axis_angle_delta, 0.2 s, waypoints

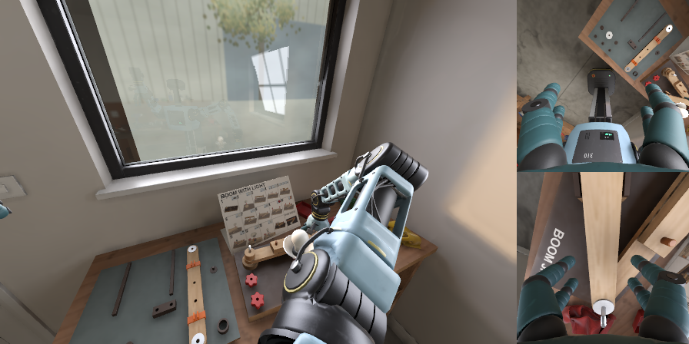R 123 -668 934, 0 0 -100, 98 -22 0, 75, tips 18 -45 131, 19 46 131, -19 46 131, -19 -46 131. L 447 -21 1402, 0 0 -100, 0 -100 0, 112, tips 19 66 131, 19 -66 131, -19 -66 131, -19 66 131. Base. Camera 94 -85 1524, 41 -80 -44, -89 -46 0

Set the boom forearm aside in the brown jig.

right position: 0.2 0.8 -1.5; rotation: -0.67 0.06 0.74 0.1; gripper: 6.6; thumb: 0.0 0.5 0.0; index: 0.0 -0.5 0.0; middle: 0.0 -0.5 0.0; ring: 0.0 0.5 0.0
left position: 0.0 0.0 0.0; rotation: 0.20 0.98 -0.01 0.1
base: 0.0 0.0 0.0
